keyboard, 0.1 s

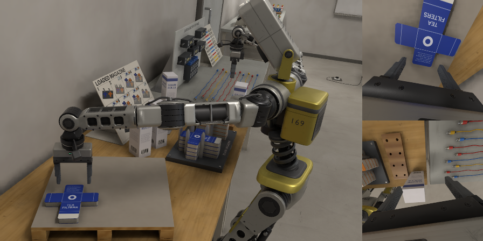R 315 528 1863, 0 100 0, 14 0 99, 110. L -281 672 993, 0 100 0, -99 0 -15, 82. Base. Camera 771, 4 40 91, 100 -9 0

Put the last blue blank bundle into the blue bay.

L> f8
